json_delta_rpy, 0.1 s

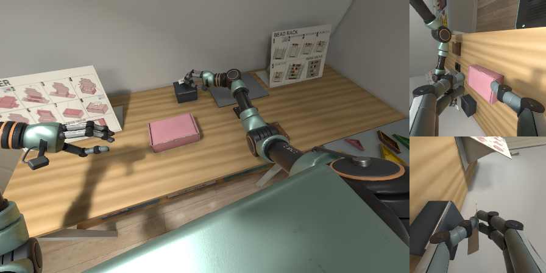R 752 -187 153, 62 76 -21, 13 16 98, 0, tips 0 -7 145, 12 6 147, -12 6 146. L 435 159 232, -2 -78 -62, 1 62 -79, 42, tips 0 30 145, 12 -29 146, -12 -29 146. Base. Head -22 55. Camera 121 -27 583, 53 -21 -82, -37 -93 0

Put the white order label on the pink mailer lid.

{"right": {"position": {"x": -15.6, "y": 15.7, "z": 1.7}, "rotation": {"roll": 0.8, "pitch": 1.4, "yaw": 0.5}}}
